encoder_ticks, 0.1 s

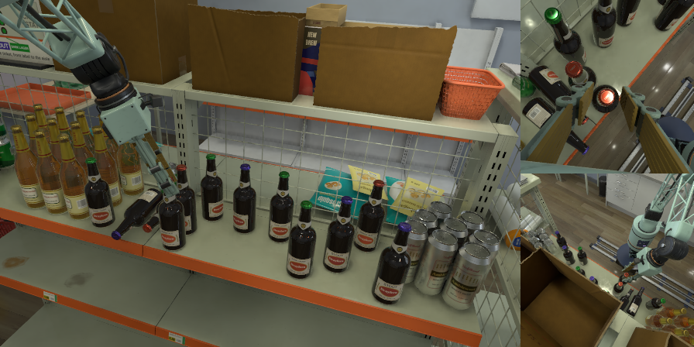R joints 12 19 104 -27 53 91, 696 -272 1181, 2 -38 -93, -100 -5 0, 52. Torso joints 91. Base. Camera -146 -315 1668, 85 -20 -49, -21 -98 4
2188,2269,3233,1740,2657,3078,52,91,0,0,2048

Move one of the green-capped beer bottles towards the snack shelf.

2188,2263,3224,1745,2670,3070,52,91,0,0,2048
